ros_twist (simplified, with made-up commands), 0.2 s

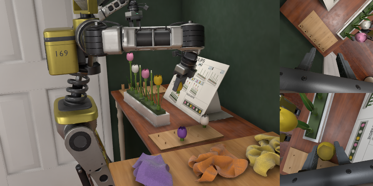R 430 -9 176, -21 31 -92, 83 56 0, 38. L 381 488 393, 5 -7 -100, -81 -59 0, 52. Base. Camera -81 -1122 546, 27 91 -31, 96 -29 -4

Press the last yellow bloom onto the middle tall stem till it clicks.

right_twist: {linear: {x: -0.058, y: 0.212, z: 0.104}, angular: {x: -0.02, y: 0.00, z: 0.03}}
right_gripper: {position: 0.028}
left_twist: {linear: {x: 0.000, y: 0.000, z: 0.000}, angular: {x: 0.00, y: 0.00, z: 0.00}}
left_gripper: {position: 0.052}
cmd_vel: {linear: {x: 0.000, y: 0.000}, angular: {z: 0.00}}
